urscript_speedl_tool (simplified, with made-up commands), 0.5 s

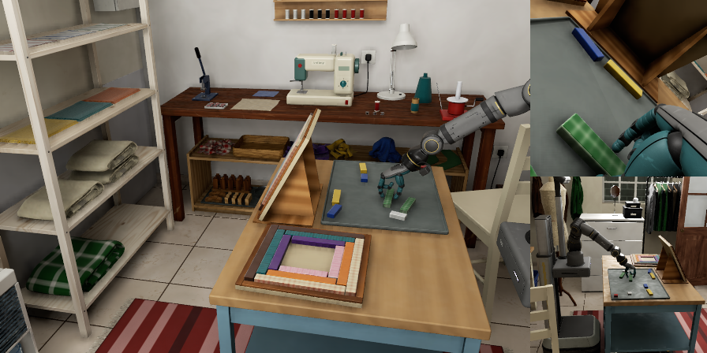R 382 680 1371, -2 100 1, -94 -3 34, 17, tips 13 18 104, 12 61 105, 5 36 62. Base. Camera 702, -1 40 92, 100 3 0

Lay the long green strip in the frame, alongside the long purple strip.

speedl(in_tool([0.000, -0.001, 0.002, 0.00, 0.00, 0.00]), a=5)
rq_move(219)
set_thumb([-0.001, 0.007, -0.001])
set_index([0.000, -0.009, 0.000])
set_middle([0.000, 0.000, 0.000])
set_base([0.000, 0.000, 0.000])
